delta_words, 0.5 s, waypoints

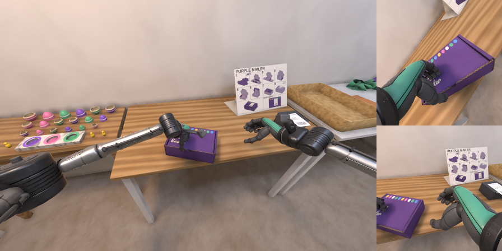R 243 393 407, -58 76 29, 28 -14 95, 56, tips 15 11 124, 21 82 125, 4 82 125, -12 83 122, -27 85 109. L -18 474 426, 0 100 1, -25 1 -97, 55, tips 15 -12 124, 21 -81 125, 4 -83 125, -13 -83 121, -28 -84 109. Base. Head 0 35. Camera 561, 0 65 76, 100 0 0

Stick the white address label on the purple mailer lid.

R away 1 close 1t501500500m500500500r500500500l500499500 L up 112 near 2 tipaway 3 tipright 1 open 1t500500500i501499500m500500500r500501500l500500500 B500500500 E501501
